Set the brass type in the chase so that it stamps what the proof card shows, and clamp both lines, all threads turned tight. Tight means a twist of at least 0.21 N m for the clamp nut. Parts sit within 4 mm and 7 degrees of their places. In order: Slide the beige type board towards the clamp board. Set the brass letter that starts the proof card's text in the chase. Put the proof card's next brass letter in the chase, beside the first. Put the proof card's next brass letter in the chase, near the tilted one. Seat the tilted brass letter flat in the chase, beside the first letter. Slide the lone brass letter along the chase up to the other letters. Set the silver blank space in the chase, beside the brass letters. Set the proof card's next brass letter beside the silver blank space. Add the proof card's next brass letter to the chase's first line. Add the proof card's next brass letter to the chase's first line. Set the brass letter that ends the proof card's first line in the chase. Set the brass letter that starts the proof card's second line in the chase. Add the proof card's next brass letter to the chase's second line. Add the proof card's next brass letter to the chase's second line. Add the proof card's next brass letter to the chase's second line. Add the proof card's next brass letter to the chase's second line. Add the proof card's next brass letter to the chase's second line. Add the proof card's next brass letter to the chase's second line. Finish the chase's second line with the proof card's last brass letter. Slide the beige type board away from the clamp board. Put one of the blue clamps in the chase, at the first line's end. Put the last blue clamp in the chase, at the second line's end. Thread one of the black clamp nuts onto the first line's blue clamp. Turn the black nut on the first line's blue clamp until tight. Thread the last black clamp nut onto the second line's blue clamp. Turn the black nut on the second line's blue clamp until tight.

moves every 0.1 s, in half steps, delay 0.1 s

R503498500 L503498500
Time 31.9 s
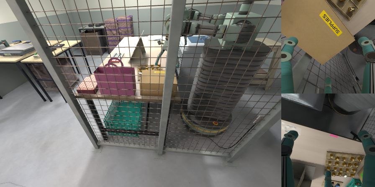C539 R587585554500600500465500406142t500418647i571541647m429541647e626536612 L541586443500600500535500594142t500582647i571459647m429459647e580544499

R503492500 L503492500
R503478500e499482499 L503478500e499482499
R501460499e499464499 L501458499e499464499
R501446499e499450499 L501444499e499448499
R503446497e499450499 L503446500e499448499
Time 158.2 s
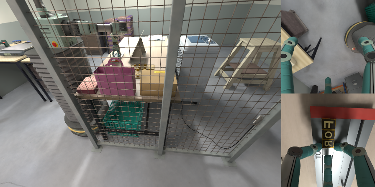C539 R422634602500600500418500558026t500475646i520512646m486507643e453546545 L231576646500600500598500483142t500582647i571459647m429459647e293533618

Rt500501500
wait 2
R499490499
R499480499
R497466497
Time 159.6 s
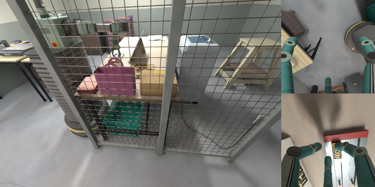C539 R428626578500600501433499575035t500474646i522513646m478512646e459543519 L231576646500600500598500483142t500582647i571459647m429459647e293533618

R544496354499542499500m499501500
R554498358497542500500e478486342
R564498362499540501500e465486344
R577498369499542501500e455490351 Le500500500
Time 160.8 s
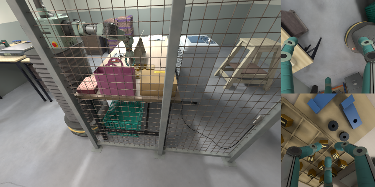C539 R469628525499600500493500600036t500474646i522513646m477513646e446538465 L231576646500600500598500483142t500582647i571459647m429459647e292533618

hold
R500496497
hold
hold
R499506499
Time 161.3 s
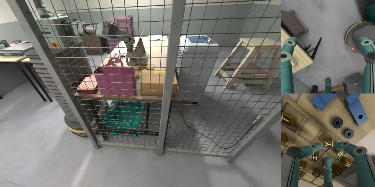C539 R470628524500600500494500600036t500474646i522513646m477513646e445538465 L231576646500600500598500483142t500582647i571459647m429459647e292533618

R497516497
R497528497
R497534497
R497532500
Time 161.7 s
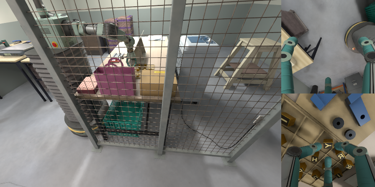C539 R470630524500600500495500600036t500474646i522513646m477513646e446538466 L231576646500600500598500483142t500582647i571459647m429459647e292533618

R497524500
hold
R499504499
R499498499
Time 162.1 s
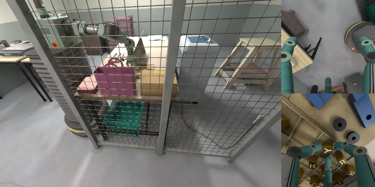C539 R470635524500600500494500600036t500474646i522513646m477513646e447540468 L231576646500600500598500483142t500582647i571459647m429459647e292533618

Rt500503500i497499500m503498500
Rt500511500i490495500m510494500
hold
Rt500500499i498498499m502499499
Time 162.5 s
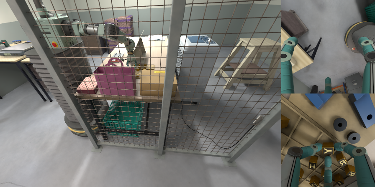C539 R470635524500600500494500600026t500479647i519512647m482510647e447540468 L231576646500600500598500483142t500582647i571459647m429459647e292533618

Rt500505496i491492493m506497495
Rt500511493i484488489m512493491
Rt500515493i484488489m514492491
Rt500516493i485486491m511494494
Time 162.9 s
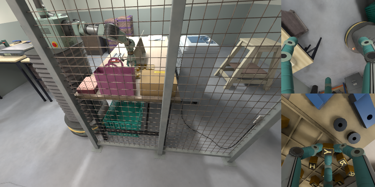C539 R470636524500600500494500600020t500479646i516512645m489506642e447540468 L231576646500600500598500483142t500582647i571459647m429459647e292533618

Rt500511496i491489495m504498499
hold
Ri491488495m504497498
Ri491488494
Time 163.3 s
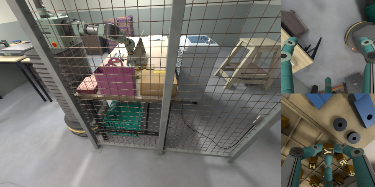C539 R470635524500600500494500600020t500479646i516512646m489507643e447540468 L231576646500600500598500483142t500582647i571459647m429459647e292533618

hold
R499492499
R499482499i491487493
R499468499e496498493
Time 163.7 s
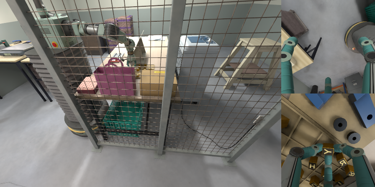C539 R470635524500600500494500600020t500479646i516512646m489507643e447540468 L231576646500600500598500483142t500582647i571459647m429459647e292533618

R496450499e494492489
R485444504500496500500e494490486
R463450515500490500500t500513494i490486493m506496497
R434466534500482500500t500515493i488484491m508494495
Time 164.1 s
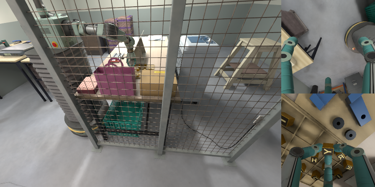C539 R469628524500600500493500600020t500479646i517511646m489506643e445538465 L231576646500600500598500483142t500582647i571459647m429459647e292533618

R402482555500474500500t500517492i486483490m509494494
R380492575500466500500
R370496591500462500500m508494495e545510580
R373496605499460501500e551518608
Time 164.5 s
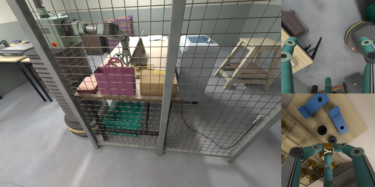C539 R453625534500600500478500598019t500479646i517510646m491506642e449537471 L231576646500600500598500483142t500582647i571459647m429459647e292533618

R382496616499460501500
R394496626501460501500
R407496636501460501500
R423496645501462501500
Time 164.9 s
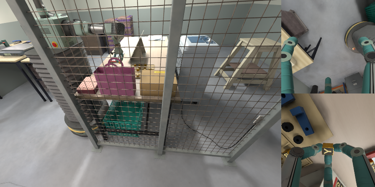C539 R434625554500600500456500590019t500479646i517510646m491506642e458541496 L231576646500600500598500483142t500582647i571459647m429459647e293533618

R439496652500462500500i486483490m507494496
R453496658500462500500e499508682
R469498662501460501500e483502676
R483500659501462501500
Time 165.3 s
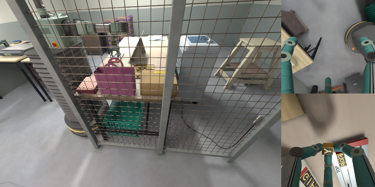C539 R424625580500600499437501577019t500479646i517510646m491505643e458542527 L231576646500600500598500483142t500582647i571459647m429459647e293533618

R495506649503464500500
R500506620501470499500
R503506583501478499500i487482490m506495496
R501500545
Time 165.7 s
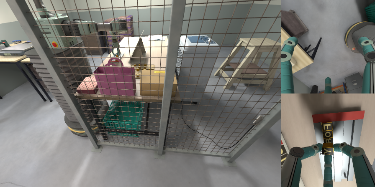C539 R422627602500600499424500564019t500478646i517510646m491505643e454543544 L231576646500600500598500483142t500582647i571459647m429459647e293533618

R500498517
hold
hold
Rm505495497
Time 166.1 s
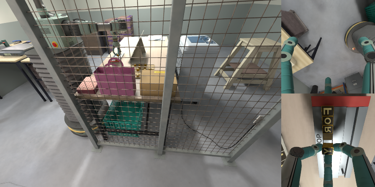C539 R423627608500600500420500560019t500478646i518510646m491505643e452543548 L231576646500600500598500483142t500582647i571459647m429459647e293533618

hold
R499498499
R497504500500496500500
R497512500500492500500
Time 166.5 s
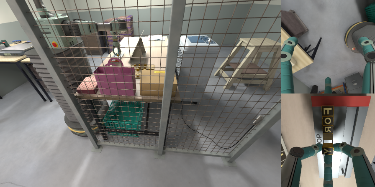C539 R423627608500600500420500560019t500478646i518510646m491505643e452543548 L231576646500600500598500483142t500582647i571459647m429459647e293533618

R496522501500492500500
R497526500
R497524500m504495497
R499520499
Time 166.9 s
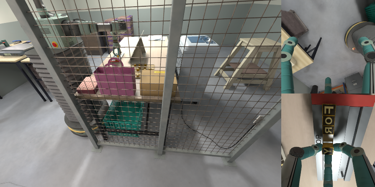C539 R423631608500600500418500557019t500478646i518510646m491505643e452545550 L231576646500600500598500483142t500582647i571459647m429459647e293533618

R497512497
R499506496
R496502493
R496500493t500513494i490487493m503496498
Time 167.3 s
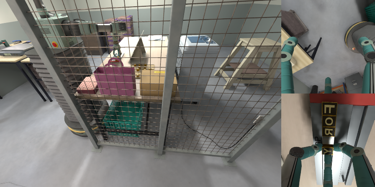C539 R423634608500600500418500557019t500478646i518509646m490505643e451547550 L231576646500600500598500483142t500582647i571459647m429459647e293533618

R496498493t500505498i496495498m501499499
Rt500499500i501500500m499500500
Rt500498500i502501500m498501500
Rt500497500i503501500m497502500
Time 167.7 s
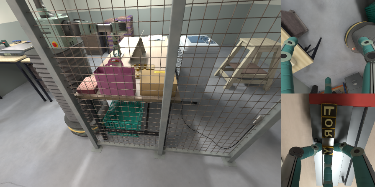C539 R423634607500600500418500557022t500477647i519511646m489505643e451547550 L231576646500600500598500483142t500582647i571459647m429459647e293533618

hold
Rt500498500
Rt500498500
hold
hold
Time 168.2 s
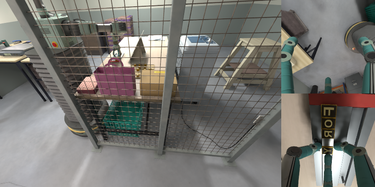C539 R422634607500600500418500557028t500473646i521511646m487507643e451547549 L231576646500600500598500483142t500582647i571459647m429459647e293533618

hold
R499490499
R499480499
R499466499t500501500m496502501
R497456494500498500500i501501500m494504502
R494456475500496500500m493504502
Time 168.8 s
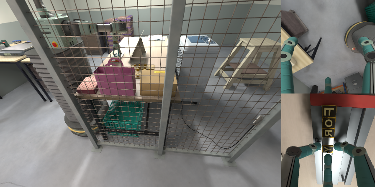C539 R423631607500600500418500557029t500474646i521511646m485508644e452545548 L231576646500600500598500483142t500582647i571459647m429459647e293533618

R491466446500492500500m495504502
R489478405500486500500m496503502e523484433
R491490371500480500500
R502494346500476500500
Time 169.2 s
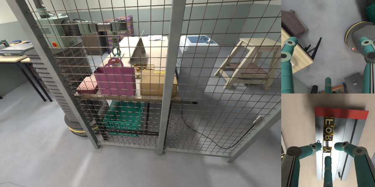C539 R422626597500600500415500553034t500474646i522512646m479512646e456542538 L231576646500600499598500483142t500582647i571459647m429459647e293533618

R514496339500474500500
R533498340500474500500
R550498345500472500500
R568498352500472500500
